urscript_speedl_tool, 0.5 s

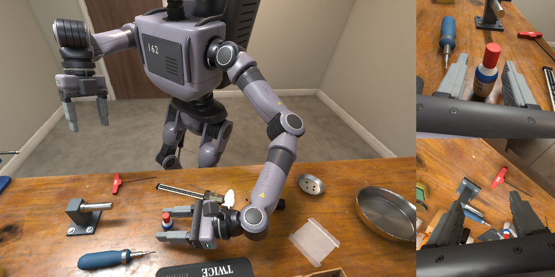R -306 309 418, 0 94 -35, 63 28 72, 64. L -93 461 223, -97 24 9, 9 0 100, 48. Camera 497, 1 65 76, 100 -2 0

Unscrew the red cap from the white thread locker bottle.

speedl(in_tool([0.000, 0.000, 0.000, 0.00, 0.00, 0.00]), a=5) # right
rq_move(81) # right
speedl(in_tool([-0.002, 0.000, 0.000, 0.00, -0.02, 0.00]), a=5) # left
rq_move(243) # left
